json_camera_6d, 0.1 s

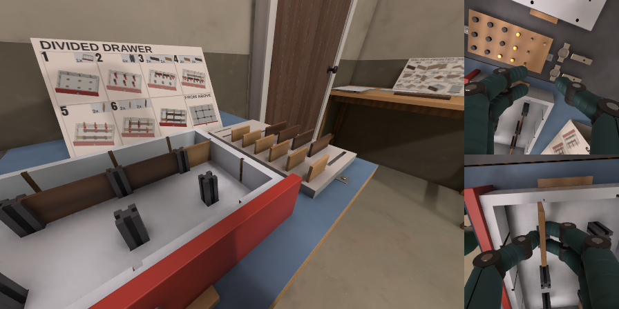R -236 68 66, -4 84 54, -62 -44 65, 0, tips 0 -8 145, 12 9 146, -12 9 146. L -460 -24 -47, 1 86 50, -81 -29 51, 31, tips 0 25 145, 12 -23 147, -12 -23 147. Base. Head -30 30. Camera 190, 0 -87 -50
{"right": {"position": [-0.236, 0.068, 0.066], "rotation": [-0.780, 0.314, -0.540, -0.624, -0.440, 0.645], "gripper": 0.000, "thumb": [0.000, -0.008, 0.145], "index": [0.012, 0.009, 0.146], "middle": [-0.012, 0.009, 0.146]}, "left": {"position": [-0.460, -0.024, -0.047], "rotation": [-0.584, 0.411, -0.700, -0.812, -0.290, 0.507], "gripper": 0.031, "thumb": [0.000, 0.025, 0.145], "index": [0.012, -0.023, 0.147], "middle": [-0.012, -0.023, 0.147]}, "base": [0.000, 0.000, 0.000], "head": [-0.528, 0.524]}

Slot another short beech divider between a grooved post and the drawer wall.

{"right": {"position": [-0.238, 0.069, 0.069], "rotation": [-0.780, 0.315, -0.540, -0.624, -0.440, 0.645], "gripper": 0.000, "thumb": [0.000, 0.013, 0.133], "index": [0.012, -0.009, 0.138], "middle": [-0.012, -0.009, 0.137]}, "left": {"position": [-0.460, -0.024, -0.047], "rotation": [-0.584, 0.411, -0.700, -0.812, -0.290, 0.507], "gripper": 0.031, "thumb": [0.000, 0.025, 0.145], "index": [0.012, -0.024, 0.147], "middle": [-0.012, -0.024, 0.147]}, "base": [0.000, 0.000, 0.000], "head": [-0.526, 0.524]}
